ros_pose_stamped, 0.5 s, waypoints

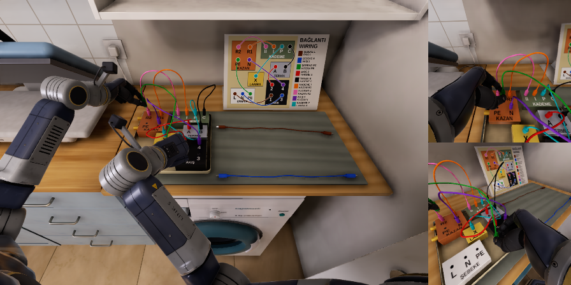R 485 138 1005, 52 31 -80, 57 -82 6, 0, tips 15 37 124, 16 58 126, 7 45 63, -10 43 56, -22 42 51. L 649 246 1058, 27 -53 -80, -95 -30 -12, 0, tips 16 -36 124, 16 -58 127, 7 -45 63, -10 -43 56, -22 -42 51. Base. Head 0 48. Camera 112 3 1450, 67 0 -75, 0 -100 0
right_pose: {position: {x: 0.4853, y: 0.1383, z: 1.0049}, orientation: {x: -0.902, y: -0.292, z: -0.309, w: 0.070}}
right_gripper: {position: 0.0000}
right_thumb: {thumb_x: 0.0153, thumb_y: 0.0373, thumb_z: 0.1237}
right_index: {index_x: 0.0164, index_y: 0.0579, index_z: 0.1261}
right_middle: {middle_x: 0.0066, middle_y: 0.0450, middle_z: 0.0628}
right_ring: {ring_x: -0.0102, ring_y: 0.0428, ring_z: 0.0560}
right_little: {little_x: -0.0219, little_y: 0.0418, little_z: 0.0510}
left_pose: {position: {x: 0.6490, y: 0.2461, z: 1.0577}, orientation: {x: 0.755, y: -0.574, z: 0.285, w: 0.137}}
left_gripper: {position: 0.0004}
left_thumb: {thumb_x: 0.0161, thumb_y: -0.0360, thumb_z: 0.1245}
left_index: {index_x: 0.0161, index_y: -0.0581, index_z: 0.1265}
left_middle: {middle_x: 0.0067, middle_y: -0.0448, middle_z: 0.0630}
left_ring: {ring_x: -0.0103, ring_y: -0.0426, ring_z: 0.0559}
left_little: {little_x: -0.0218, little_y: -0.0417, little_z: 0.0506}
base: {forward: 0.0000, left: 0.0000, turn_left: 0.000}
head: {pan: 0.000, tilt: 0.839}

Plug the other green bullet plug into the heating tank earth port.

right_pose: {position: {x: 0.4991, y: 0.1898, z: 0.9944}, orientation: {x: -0.914, y: -0.256, z: -0.310, w: 0.055}}
right_thumb: {thumb_x: 0.0192, thumb_y: 0.0657, thumb_z: 0.1107}
right_index: {index_x: 0.0215, index_y: 0.0278, index_z: 0.1116}
right_middle: {middle_x: 0.0066, middle_y: 0.0450, middle_z: 0.0627}
right_ring: {ring_x: -0.0106, ring_y: 0.0422, ring_z: 0.0556}
right_little: {little_x: -0.0215, little_y: 0.0418, little_z: 0.0509}
left_pose: {position: {x: 0.6527, y: 0.2642, z: 0.9982}, orientation: {x: 0.763, y: -0.562, z: 0.290, w: 0.129}}
left_gripper: {position: 0.0000}
left_thumb: {thumb_x: 0.0165, thumb_y: -0.0509, thumb_z: 0.1194}
left_index: {index_x: 0.0186, index_y: -0.0421, index_z: 0.1207}
left_middle: {middle_x: 0.0067, middle_y: -0.0449, middle_z: 0.0629}
left_ring: {ring_x: -0.0105, ring_y: -0.0428, ring_z: 0.0558}
left_little: {little_x: -0.0214, little_y: -0.0417, little_z: 0.0505}
